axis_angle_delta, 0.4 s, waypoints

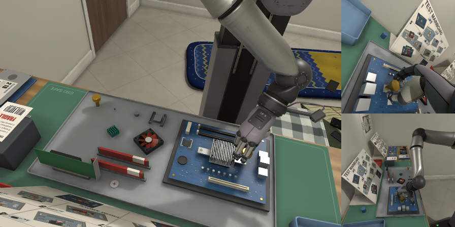R 485 -138 871, 0 0 -100, 67 -74 0, 30, tips 13 18 104, 20 61 105, 5 61 105, -9 34 55. Base. Camera 832 -347 1361, -69 4 -73, 0 100 6

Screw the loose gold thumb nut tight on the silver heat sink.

position: -0.1 0.0 0.1; rotation: 0.00 0.00 1.00 56.3; gripper: 3.1; thumb: 0.0 0.0 0.0; index: 0.0 0.0 0.0; middle: 0.0 0.0 0.0; ring: 0.0 0.0 0.0
base: 0.0 0.0 0.0
